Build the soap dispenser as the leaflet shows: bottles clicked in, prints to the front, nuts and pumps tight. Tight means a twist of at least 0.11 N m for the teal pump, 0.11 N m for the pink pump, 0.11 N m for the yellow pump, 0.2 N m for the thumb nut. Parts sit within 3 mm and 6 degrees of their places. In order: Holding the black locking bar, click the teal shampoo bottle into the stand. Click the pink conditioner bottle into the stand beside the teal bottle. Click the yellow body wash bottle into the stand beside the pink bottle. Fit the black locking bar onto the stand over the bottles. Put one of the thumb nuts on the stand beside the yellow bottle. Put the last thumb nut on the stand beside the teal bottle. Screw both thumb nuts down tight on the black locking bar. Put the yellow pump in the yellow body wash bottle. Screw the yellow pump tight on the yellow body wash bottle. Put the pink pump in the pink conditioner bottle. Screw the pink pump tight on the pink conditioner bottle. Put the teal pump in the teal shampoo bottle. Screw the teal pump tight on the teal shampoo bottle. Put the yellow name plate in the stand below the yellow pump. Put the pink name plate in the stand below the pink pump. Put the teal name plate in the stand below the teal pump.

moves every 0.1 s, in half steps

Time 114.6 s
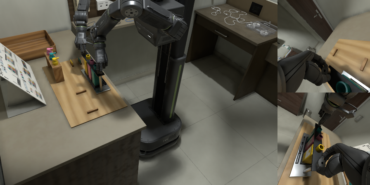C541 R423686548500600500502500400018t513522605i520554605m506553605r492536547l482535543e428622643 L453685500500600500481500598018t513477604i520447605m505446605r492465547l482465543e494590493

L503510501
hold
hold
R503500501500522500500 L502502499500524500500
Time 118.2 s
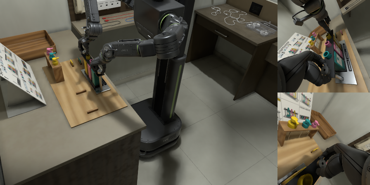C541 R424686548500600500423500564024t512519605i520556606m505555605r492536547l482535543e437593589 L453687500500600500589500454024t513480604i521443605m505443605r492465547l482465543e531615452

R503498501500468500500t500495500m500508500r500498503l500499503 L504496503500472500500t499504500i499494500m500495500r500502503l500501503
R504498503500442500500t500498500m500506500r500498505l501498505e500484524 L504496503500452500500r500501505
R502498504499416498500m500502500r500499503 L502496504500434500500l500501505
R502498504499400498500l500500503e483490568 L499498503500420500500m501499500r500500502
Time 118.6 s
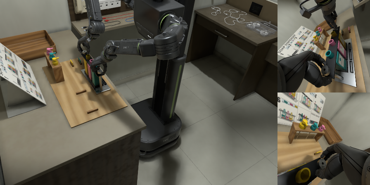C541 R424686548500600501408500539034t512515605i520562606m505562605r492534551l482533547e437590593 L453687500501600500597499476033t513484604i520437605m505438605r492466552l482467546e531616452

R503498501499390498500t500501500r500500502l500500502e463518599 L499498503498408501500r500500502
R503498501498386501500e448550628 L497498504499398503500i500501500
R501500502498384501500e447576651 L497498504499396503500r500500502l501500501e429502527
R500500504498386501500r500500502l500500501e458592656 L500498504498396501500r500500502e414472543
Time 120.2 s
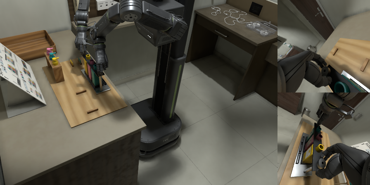C541 R424686549500600500500500400034t513516605i520562606m505562605r492534555l482533550e428617641 L453686500500600500477500597033t513484604i520438605m506438605r492466555l482467550e494594491

L503500501
hold
hold
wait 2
R504498498
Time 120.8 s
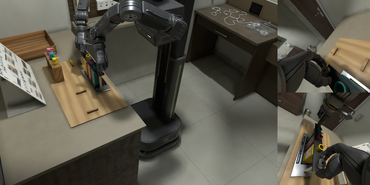C541 R424686549500600500501500400034t513516605i520562606m505562605r492534555l482533550e428617642 L453687500500600500477500597033t513484604i520438605m506438605r492466555l482467550e494594491

R505498496
hold
hold
hold
Rt500503500i499497500m500498500 L502498499500502500500t500499500i500501500m500501500
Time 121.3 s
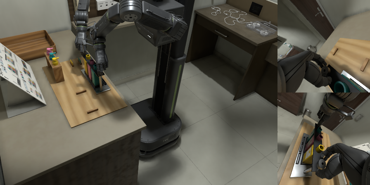C541 R424686548500600500501500400034t513516605i520562606m505562605r492534555l482533550e428617641 L453687500500600500477500597033t513484604i520438605m506438605r492466555l482467550e494594491

R504498500500502500500t500506500i499494500m500495500 Lt500496500i500504500m500504500
Rm500495500 L504498498500504500500
R504498498500506500500t500505500i500496500m500495500 L504500498500508500500t500496500i500504500m500504500
R504498498500522500500t501513496i500494498m500495498r500500499l501500499e499508503 L504500498500530500500t500496500i500503500m500504500e508488498
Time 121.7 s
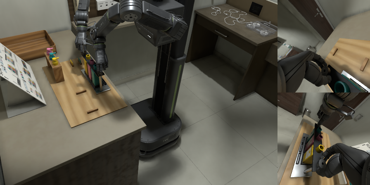C541 R424686548500600500499500400024t513520605i520557606m505557605r492534555l482533550e428617641 L453686500500600500479500598026t513480604i520442605m506442605r492466555l482467550e494594490

R504500498501542502500t503528489i499487495m499489495r500500498l501500498 L504500498500556500500m500502500
R504500498501558502500t500502500i501500500m500499500r500500501l501500500 L504498498500586500500t502478493i499510497m499509496r500500499l500500499e531484468
R503498496499570503500t500502500i500500501r500500501l500500501 L504500498500608500500t505462481i498518493m499517492r500500497l500500498e546500434
R503498496498582501500t501512497i499495499m500494499r499500500l499500500 L502500499501620502500t505459476i498520491m499519490e560514412
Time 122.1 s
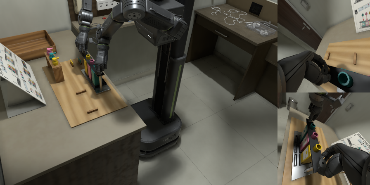C541 R424686548500600501470501404021t512522605i521555605m505557605r492534555l483533549e428618641 L453687500500600500523500597019t514477604i520445605m505446604r492466554l482467549e499591486

R501498497498594501500t503522492i498489497m500489496r500500497l500500498 L502498499501626502500t504461478i497521492m499517492l500500498e577534391
R499498498498604501500t502517494i498492497m500491496 L500498500503628501500t503465482i497518493m499515494r500500498l501500498e595564372
R499498498500610500500t502511497i499495499m500494498e481496421 L500498500500628500500t503471487i497514495m499512495r500500498e610592367
R501498497500606500500t501507498i499497499m499496498r500500498l501500498e484472404 L500498500501624502500t501479493i500512497m501508498r500500498l500500498e616608379
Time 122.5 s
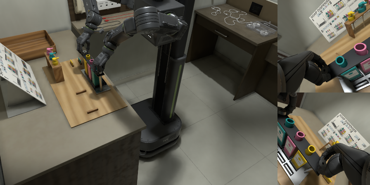C541 R424686548500600501428501431018t513524604i520554605m506556605r492534553l482533548e425620634 L453687500501600501578499563018t513476604i518445605m504446604r492466552l482467547e513600465

R502498499500602500500t501506499i499498500m499497499r500500498e493446391 L502498499499618503500t500486496i500508498m500506498r500500498l500500498e605588413
R501498502501604502500t501504499i500500499m500498499r500500498l500500498e509418372 L500498500501608502500t500490497i500506499m500504499r500500498e582560444
R502498504501610502500r500501498e528398357 L500500500501594502500t499493498i500504499m500502499r500500498l500499498e556536469
R500498504501618502500t502503500m500498500l500501499e547396350 L500500500501578502500t499494499i500503500m500501500r500499498e534522482
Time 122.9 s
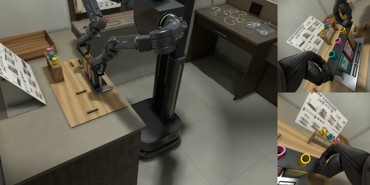C541 R424686548501600500400501494020t512523604i520555605m505557605r492534550l482533545e425608614 L453687500502600500600498492020t513478604i520445605m505446604r492466549l482466544e528612453

R500498504503620501500t502505499i499497500m500495499e561408357 L502498499501566502500t499496499i500502499r499499499e520516491
R502498504503610501500t502512497i499494499m500492497e564426377 L503498501501554502500t499495499m500501500r499498500e512516492
R502498504503590501500t502520493i498490497m500489495r499501499e558448402 L501500502501546502500t499496499l500500501
R504496503500558500500t501518494i499491497m499490496l500501499 L502500504501530502500t499495499i499504499r500499502
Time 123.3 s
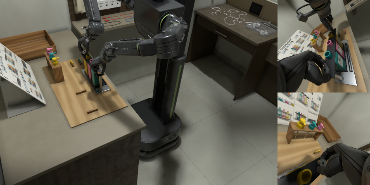C541 R424686548501600500414500551019t513524604i520555605m506556605r492535550l482534545e435594592 L453687500501600500592499461020t513477604i520444605m505445605r491465548l482466543e531614452

Rt501514496i499493498m499493497r499501498e520486471 Lt500490498i499507499m500504499r500500501
Rt500511497i499494499m499494498l500500498 Lt501483495i498510498m500507498
Rt500510497l500500499 L502498504t501482494i498511497m500507497r500500499l500500499
Rt500508498i499496499m500495498r500501499l500500499 Lt501483495i499509497m500506498r500499498
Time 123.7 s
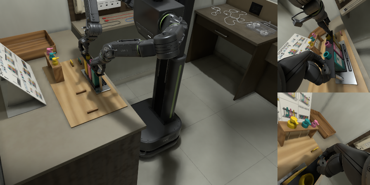C541 R424686548500600500425500566019t514524604i520555605m505557605r491536548l482535543e438592588 L452687500500600501588500452019t512477604i520445605m505446605r491465549l482466544e531615452

Rt499506499i499497499m500496499 Lt501488497i499507498m500504499l500499499
Rt500503499i500498499m500498499 Lt500494499i500504500m500502500r500500499
R502498504500498500500t500501500i500499500m500499500r500499500 Lt500499500i499500500m500501500r500501501l500500501
R502498504500484500500t500499500i500501500m500501500 L504500503498488501500t500501500i500499500m500499500
R502498504500462500500t500499500i500501500m500501500 L504500503499468498500t500501500i500498500m500498500
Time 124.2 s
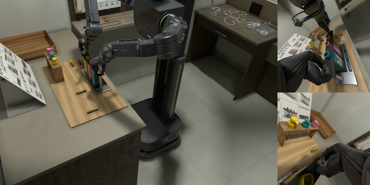C541 R424686548500600500423500564021t514523605i521556605m505557605r491536547l482535543e438592588 L453687500500600501589500454021t512478605i520443606m505445605r492465548l481465544e531615452

R502498504500436500500t500498500i500502500m500502500 L504500503499448498500t500502500i500498500m500498500
R502498504500412500500t500497500i500503500m500503500 L502500504500432500500t500503500i500497500m500498500
R504500503500394500500t499494500i500505500m500504500r500499502l500500502e480496571 L501498502498418501500t500504500i500496500m500494500r500500502l500500501
R503500501499386498500t498494500r500499505l500499503e454532610 L499498503499404503500t500504500m500494500r500501504l500500502
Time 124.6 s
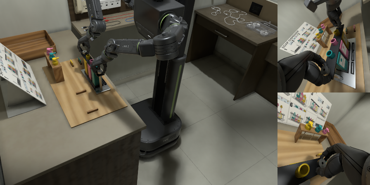C541 R424686548500600501403500523028t514520605i520559605m505560605r491535548l482535543e437590596 L453687500501600500599499488027t512481604i520440606m505442605r492465549l481465544e530616452

R503500501499384498500t499497500r500500504l501497504e439570643 L499496503499396503500r500500503l501501504
R501500502497384499500r500500503l501499504e439600663 L497498504499394503500m500499500r500500503l501501503e426496530
R500500504496386502500r500500502l500500503e457610664 L498498505500396500500r500500502e410464549
R500498504496388502500i499500500l500500502e477606650 L500498504500398500500l500500501e402432570
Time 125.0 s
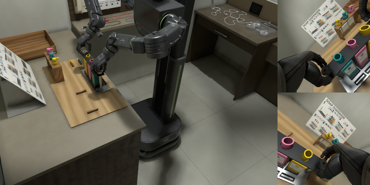C541 R425686548501600501411502455033t513516605i521562605m505562605r491534552l482533548e427603621 L452687500500600501588499548033t512483604i520438606m505437605r492465553l482467548e519616456

R500498504496396502500r500500502e495590622 L503498501499396498500r500500502l500500501e401410591
R499496503498406501500l500500501e506568592 L504498498497388499500l500500501e401404613
R499498503498416501500r500500502l501500501 L504498498497384499500r500500501e408406629
R500498500497426499500e506522537 L504498498497380499500r500501501e420418637
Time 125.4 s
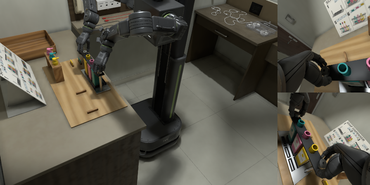C541 R424686548500600501450501413033t513516605i520562605m505562605r491534554l482533549e427615638 L453687500500600501542499591033t512483604i520438606m505438605r492465555l482467549e503601473

R499498498497436499500e505518524 L504496498497388499500l500500501e439446615
R499498498497444499500 L504496498499402498500e454470590
R502498499498450501500 L503496501499430498500
R504498498500452500500 L503498501500460500500l501501500
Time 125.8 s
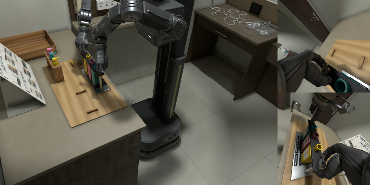C541 R424686548500600500481501402033t513516605i520562605m505562605r492534555l482533550e428617641 L453687500500600500488500599033t512483604i520438606m505438605r492466556l482467550e494593490

R504498498500462500500
R504498498500476500500
L504498498
hold
